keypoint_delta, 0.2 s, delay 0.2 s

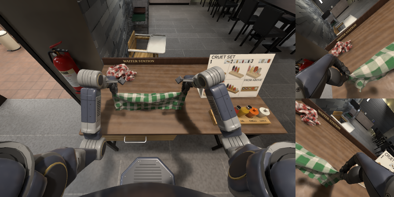R 214 481 400, 0 100 -1, 0 1 100, 0, tips 14 37 125, 24 47 125, 7 51 126, -10 43 56, -22 42 51. L -192 482 395, 0 100 0, 0 0 -100, 0, tips 14 -38 124, 23 -48 125, 6 -49 125, -10 -43 56, -22 -42 51. Base. Head 0 54. Camera 1451, 0 81 58, 100 0 0

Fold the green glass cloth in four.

R500485534500501500500501500t506539480i494483492m498482489r500500500l501499500 L499486537t506465483i495516492m498516491r500500500l500500500 B500500500
